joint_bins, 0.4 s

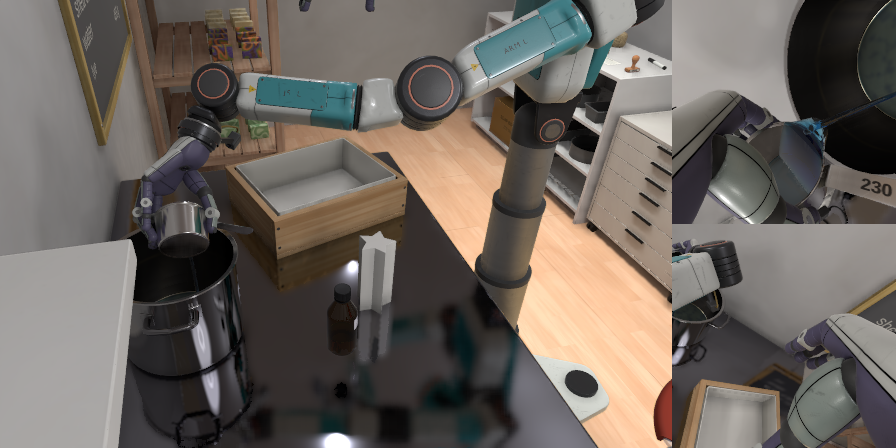R joints 115 18 -90 111 -103 90 -88, 448 58 509, 0 0 -100, 100 0 0, 93, tips 15 -10 122, 21 103 119, 4 105 123, -13 105 119, -28 101 98. L joints 62 13 -33 40 -9 -74 -5, 710 359 258, -20 73 -66, -97 -5 23, 72, tips 15 -4 123, 23 -96 121, 4 -86 123, -12 -82 119, -27 -83 106. Torso joints 657. Camera 546 1017 718, -8 -82 -57, -100 10 0

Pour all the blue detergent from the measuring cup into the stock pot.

128 128 128 128 128 128 128 255 128 128 128 128 128 128 128 128 128 128 128 128 128 128 128 124 126 108 131 108 131 121 156 128 128 128 128 128 128 128 128 128 128 128 128 128 128 128 128
